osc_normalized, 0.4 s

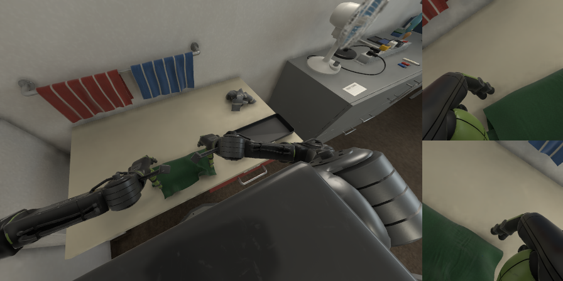R 340 -129 812, 0 14 -99, 100 -1 0, 95, tips 15 -8 124, 23 102 126, 7 102 125, -10 40 66, -21 39 60. L 348 81 813, 0 -14 -99, -100 0 0, 95, tips 15 8 124, 23 -102 125, 6 -103 125, -10 -40 66, -22 -39 59. Base. Head -26 57. Camera 84 -31 1348, 49 -23 -84, -44 -90 0

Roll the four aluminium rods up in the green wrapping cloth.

[-0.002, 0.004, -0.082, 0.000, 0.000, 0.000, -0.98, 0.000, 0.000, 0.000, 0.000, 0.000, 0.000, 0.000, 0.000, 0.000, 0.000, 0.000, 0.000, 0.000, 0.000, 0.000, -0.002, -0.008, -0.087, 0.000, 0.000, 0.000, -0.99, 0.000, 0.000, 0.000, 0.000, 0.000, 0.000, 0.000, 0.000, 0.000, 0.000, 0.000, 0.000, 0.000, 0.000, 0.000, 0.000, 0.000, 0.000, 0.000, 0.000]
